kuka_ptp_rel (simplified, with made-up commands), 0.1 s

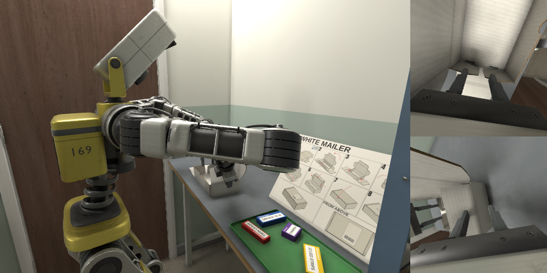R joints 85 49 -108 123 -133 43 -69, 427 -79 86, 43 44 -79, -19 -81 -56, 44. L joints 96 32 -114 86 96 -69 -51, 497 163 72, 3 0 -100, -97 23 -3, 48. Torso joints 406. Base. Camera -82 -677 455, 54 81 -23, 83 -56 -1

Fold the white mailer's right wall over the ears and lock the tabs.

R: PTP_REL {A1 0.19, A2 -2.44, A3 -0.78, A4 -1.19, A5 -0.62, A6 1.29, A7 1.24}
R: GRIP(40.2)
L: PTP_REL {A1 -0.11, A2 -0.02, A3 -0.03, A4 -0.06, A5 -0.06, A6 0.10, A7 -0.02}
L: GRIP(49.4)
SET_torso({t1 1.0})
